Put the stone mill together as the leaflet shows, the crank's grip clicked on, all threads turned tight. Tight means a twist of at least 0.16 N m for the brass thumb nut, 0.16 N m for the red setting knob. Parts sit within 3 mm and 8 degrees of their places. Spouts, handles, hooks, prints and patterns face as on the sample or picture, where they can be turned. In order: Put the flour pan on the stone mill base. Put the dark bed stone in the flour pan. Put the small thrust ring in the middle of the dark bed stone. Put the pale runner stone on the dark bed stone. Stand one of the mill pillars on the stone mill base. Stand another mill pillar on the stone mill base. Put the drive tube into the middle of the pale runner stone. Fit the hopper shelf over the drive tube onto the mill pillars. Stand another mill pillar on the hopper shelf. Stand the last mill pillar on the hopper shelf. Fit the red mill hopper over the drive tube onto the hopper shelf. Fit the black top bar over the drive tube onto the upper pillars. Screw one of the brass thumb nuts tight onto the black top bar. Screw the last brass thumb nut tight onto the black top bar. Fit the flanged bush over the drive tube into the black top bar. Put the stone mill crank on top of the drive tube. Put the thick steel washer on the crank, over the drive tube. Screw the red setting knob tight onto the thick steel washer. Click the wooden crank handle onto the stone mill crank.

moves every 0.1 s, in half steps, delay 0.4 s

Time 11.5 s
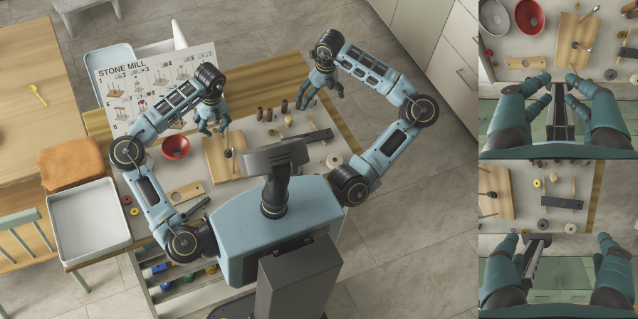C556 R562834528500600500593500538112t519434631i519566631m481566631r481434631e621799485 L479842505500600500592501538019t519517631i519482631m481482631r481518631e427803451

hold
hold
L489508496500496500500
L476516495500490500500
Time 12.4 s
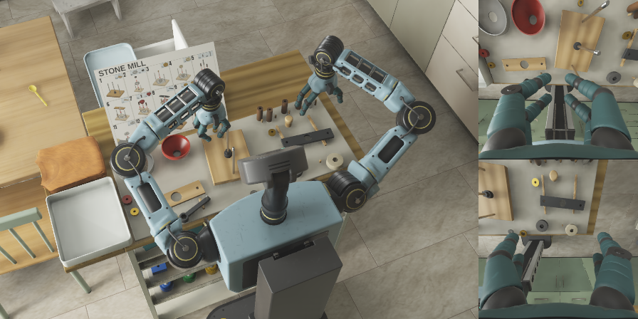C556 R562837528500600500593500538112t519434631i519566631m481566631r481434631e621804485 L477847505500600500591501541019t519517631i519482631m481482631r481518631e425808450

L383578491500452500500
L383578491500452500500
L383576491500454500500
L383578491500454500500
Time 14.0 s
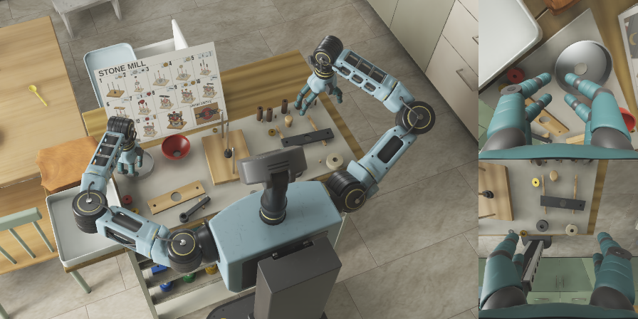C556 R562837528500600500593500538112t519434631i519566631m481566631r481434631e621804485 L409892501500600500520500598019t519517631i519482631m481482631r481518631e401829426

hold
hold
L502498501
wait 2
L503500499
hold
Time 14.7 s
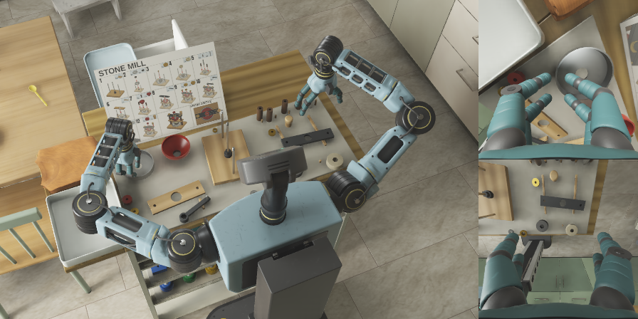C556 R562837528500600500593500538112t519434631i519566631m481566631r481434631e621804485 L409893501500600500519500598019t519517631i519482631m481482631r481518631e401829425

hold
L501504496
L499512496
L499524496
L499536496
L499542497
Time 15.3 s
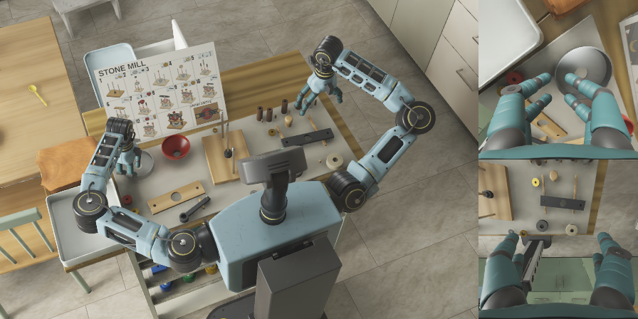C556 R562837528500600500593500538112t519434631i519566631m481566631r481434631e621804485 L409893502500600500519500598019t519517631i519482631m481482631r481518631e401829426

L499544496
L499538496
L501530496
L501520498
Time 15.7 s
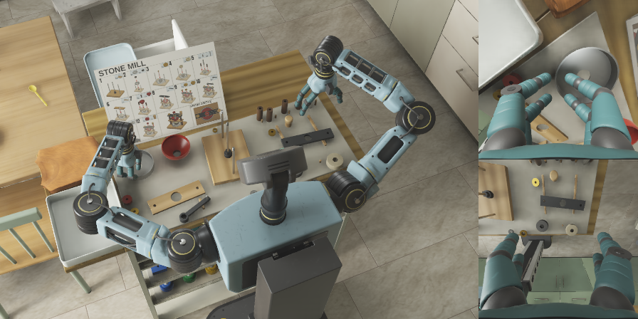C556 R562837528500600500593500538112t519434631i519566631m481566631r481434631e621804485 L409898501500600500519500598019t519517631i519482631m481482631r481518631e401831426

L501510498
L501504498
hold
hold
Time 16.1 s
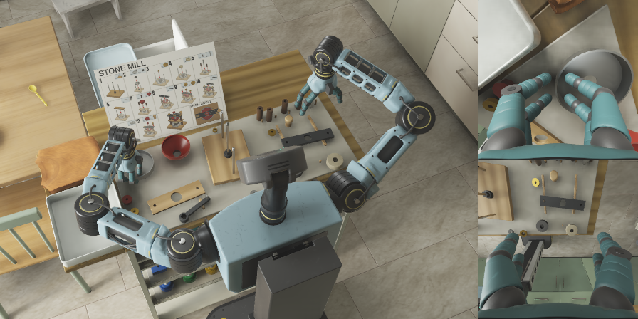C556 R562837528500600500593500538112t519434631i519566631m481566631r481434631e621804485 L409904501500600500519500598019t519517631i519482631m481482631r481518631e402833426

Lt500496500i500505500m500505500r500496500
hold
Lt500496500r500496500
Lt500496500i500505500m500505500r500496500
Lt500496500i500505500m500505500r500496500
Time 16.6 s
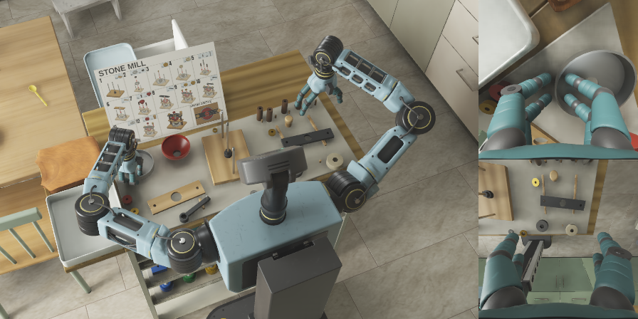C556 R562837528500600500593500538112t519434631i519566631m481566631r481434631e621804485 L409905501500600500519500598018t519517631i519483631m481483631r481517631e402833426

Lt500496500r500496500
Lt500496500i500505500m500505500r500496500
Lt500496500i500505500m500505500r500496500
Lt500496500i500505500m500505500r500495500
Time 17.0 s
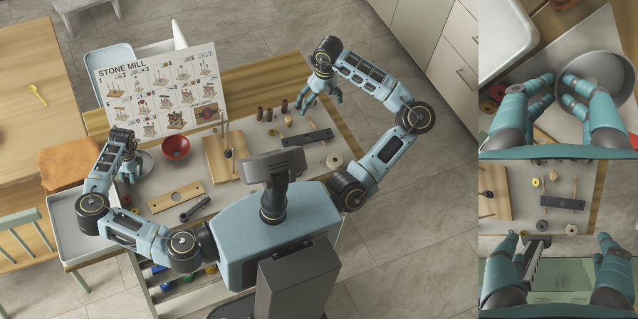C556 R562837528500600500593500538112t519434631i519566631m481566631r481434631e621804485 L409905501500600500519500598006t519511631i519489631m481489631r481512631e402833426

Lt500495497i500509496m500509496r500491496
Lt500483490i500526483m500526483r500473484
Lt500473481i500539467m500539467r500461468
L501498498t500471479i500541462m500541462r500459463
L501494498i500540464m500540464
L501486498r500460465
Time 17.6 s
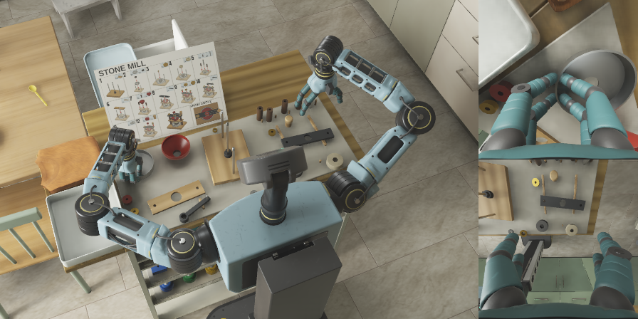C556 R562837528500600500593500538112t519434631i519566631m481566631r481434631e621804485 L409905501500600500519500598000t519507631i519493631m481493631r481508631e402833426

L501476498
L501466498
L501456498
L501454498
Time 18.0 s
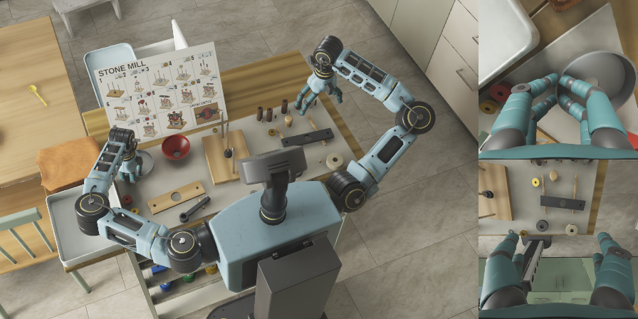C556 R562837528500600500593500538112t519434631i519566631m481566631r481434631e621804485 L409904501500600500519500598000t518506629i519495630m481495630r481507630e402833426

L501462498
L501474498t502473481m500540463
hold
hold
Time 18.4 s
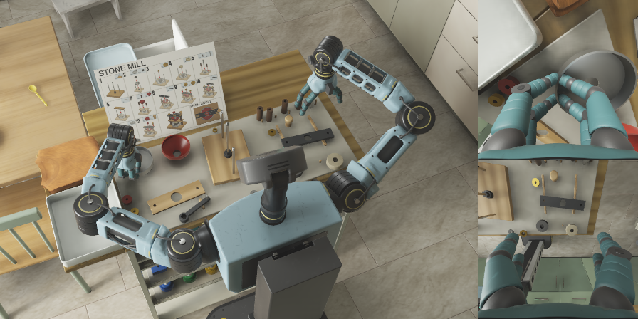C556 R562837528500600500593500538112t519434631i519566631m481566631r481434631e621804485 L409898501500600500519500598000t517506629i519495630m481495630r481507630e401831426

hold
L507486498500502500500
L516472496502508501500
L531446495502516501500
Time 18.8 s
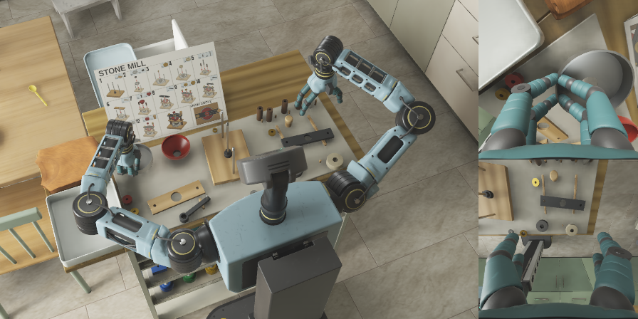C556 R562837528500600500593500538112t519434631i519566631m481566631r481434631e621804485 L408895501500600500519500598000t517506629i519495630m481495630r481507630e401830425

L544422493502524501500
L562400490502530501500
L573384489502536501500
L583380488502538501500e512450514
L587378489502540501500
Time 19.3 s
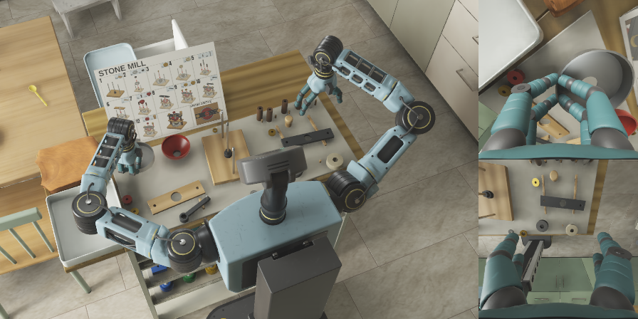C556 R562837528500600500593500538112t519434631i519566631m481566631r481434631e621804485 L412890501500600501525500597000t517506629i519495630m481495630r481507630e401828425

L591380488500540500500
L590382488500540500500t502474482i499540463
L584390486500536500500
L575402488502532501500
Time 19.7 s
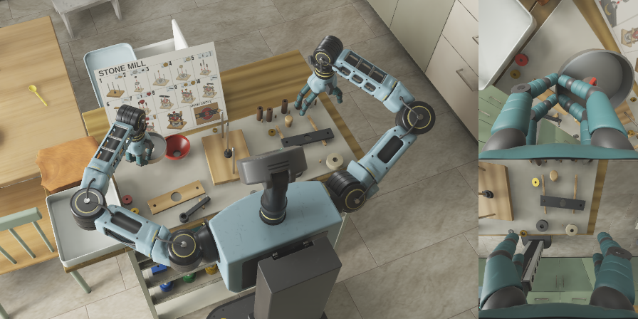C556 R562837528500600500593500538112t519434631i519566631m481566631r481434631e621804485 L422873500499600502541499591000t517506629i519495630m481495630r481507630e402822425

L557426491501524498500
L538450493501518498500
L518474495
hold
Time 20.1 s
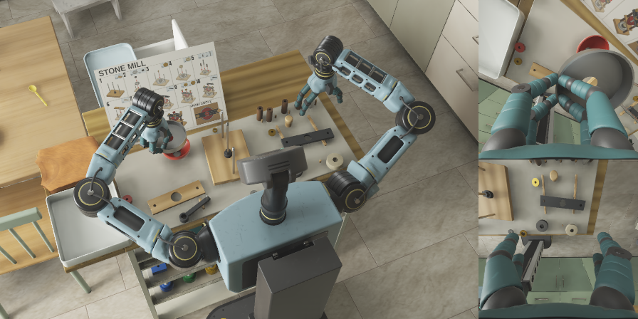C556 R562837528500600500593500538112t519434631i519566631m481566631r481434631e621804485 L437853498499600503561499579000t517506629i519495630m481495630r481507630e405814429

Li499540463m499539463r499460464
hold
hold
hold
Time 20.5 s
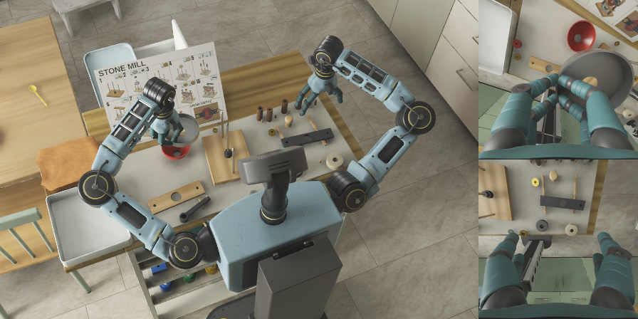C556 R562837528500600500593500538112t519434631i519566631m481566631r481434631e621804485 L445843497499600503571498571000t517506629i519495630m481495630r481507630e408810432

hold
Li499540463m499539464r499460464
L499500496
hold
Li499540463m499539464r499460464
Li499540463m499539464r499460464
Li499540463m499539464r499460464
Lt503474483i499540463m499539464r499460464 B500499500
Li499540463m499539464r499460464 B500492500
L501498498i499540463m499539464r499460464 B501479500
